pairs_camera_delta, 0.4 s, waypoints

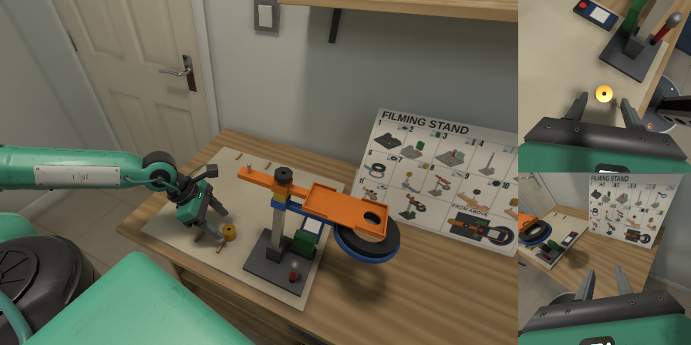R 460 191 276, -14 -6 99, 98 -12 14, 36. L -100 131 641, 54 65 54, -7 67 -74, 62. Base. Head 34 42. Camera 600, 0 -74 -67

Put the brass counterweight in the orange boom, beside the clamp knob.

R: position x=+0 y=+0 z=+0 rotation rx=+0.0 ry=-0.1 rz=-0.1 | L: position x=+19 y=+31 z=+27 rotation rx=+0.5 ry=+0.8 rz=+0.0 | base forward=+0 left=+0 turn_left=+0.0
